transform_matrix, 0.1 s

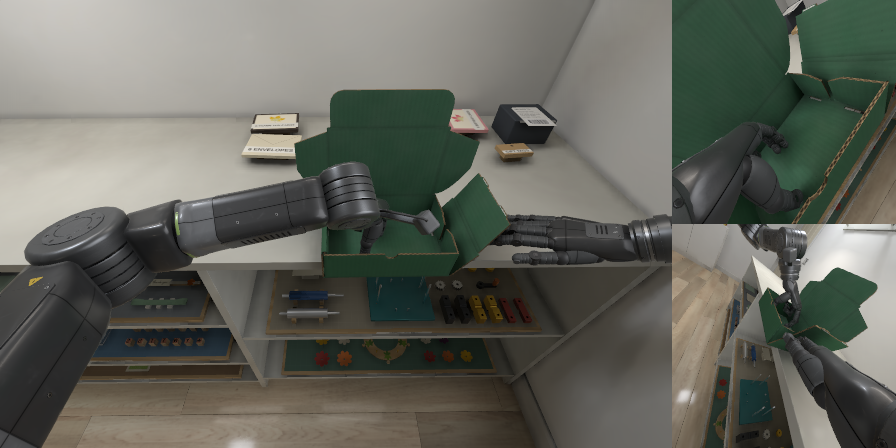R 459 -342 852, 13 23 -96, 45 85 26, 28, tips 56 104 74, 26 142 98, 4 153 103, -18 143 101, -40 123 85. L 537 -70 837, 0 0 -100, -93 37 0, 63, tips 15 -8 124, 24 -86 126, 6 -85 125, -10 -40 66, -21 -39 60. Base. Head 0 36. Camera 156 -2 1273, 71 0 -71, 0 -100 0
right matrix: -0.883 0.452 0.126 0.459 0.469 0.852 0.231 -0.342 -0.003 0.264 -0.965 0.852; gripper: 0.028; thumb: 0.056 0.104 0.074; index: 0.026 0.142 0.098; middle: 0.004 0.153 0.103; ring: -0.018 0.143 0.101; little: -0.040 0.123 0.085
left matrix: -0.368 -0.930 0.004 0.537 -0.930 0.368 0.003 -0.070 -0.004 -0.003 -1.000 0.837; gripper: 0.063; thumb: 0.015 -0.008 0.124; index: 0.024 -0.086 0.126; middle: 0.006 -0.085 0.125; ring: -0.010 -0.040 0.066; little: -0.021 -0.039 0.060
base: 0.000 0.000 0.000
head: -0.001 0.630

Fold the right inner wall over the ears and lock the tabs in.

right matrix: -0.929 0.353 0.107 0.486 0.369 0.892 0.262 -0.330 -0.003 0.283 -0.959 0.878; gripper: 0.030; thumb: 0.056 0.104 0.075; index: 0.026 0.145 0.095; middle: 0.004 0.153 0.102; ring: -0.018 0.145 0.097; little: -0.039 0.123 0.086
left matrix: -0.374 -0.927 -0.015 0.536 -0.927 0.374 0.010 -0.069 -0.003 0.018 -1.000 0.830; gripper: 0.065; index: 0.023 -0.086 0.126; middle: 0.007 -0.089 0.127; ring: -0.010 -0.040 0.065; little: -0.021 -0.039 0.059
head: 0.001 0.629
